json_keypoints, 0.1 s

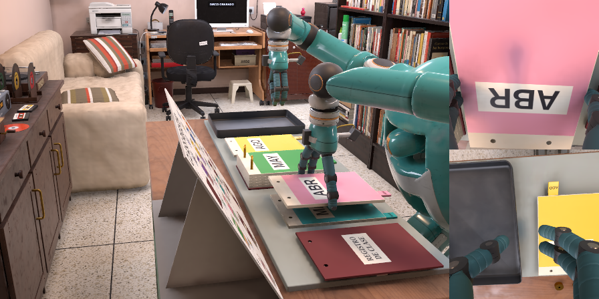R 392 -310 139, 0 0 -100, 10 99 0, 36, tips 0 -27 145, 12 26 147, -12 26 147. L 481 165 60, 0 -1 -100, 10 99 -1, 126, tips 0 81 142, 12 -80 143, -12 -81 143. Base. Camera 932 1011 488, -26 -90 -34, -96 27 0
{"right": {"points": [392.4, -310.1, 259.0, 389.4, -337.9, 139.0, 395.1, -282.4, 138.9], "thumb": [0.0, -27.1, 145.1], "index": [11.5, 25.5, 146.7], "middle": [-11.5, 26.0, 146.8]}, "left": {"points": [480.2, 165.7, 180.0, 487.9, 237.4, 59.4, 473.2, 92.1, 60.6], "thumb": [0.0, 80.8, 142.0], "index": [11.5, -80.4, 142.5], "middle": [-11.5, -80.6, 142.6]}, "base": [0.0, 0.0, 0.000]}

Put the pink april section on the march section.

{"right": {"points": [392.6, -310.3, 259.1, 389.6, -338.1, 139.2, 395.2, -282.9, 139.0], "thumb": [0.0, -26.9, 145.1], "index": [11.5, 25.4, 146.7], "middle": [-11.5, 26.6, 147.1]}, "left": {"points": [479.3, 173.1, 156.3, 486.7, 245.1, 35.9, 472.0, 99.8, 36.6], "thumb": [0.0, 69.2, 146.4], "index": [11.5, -70.6, 146.5], "middle": [-11.5, -70.6, 146.6]}}
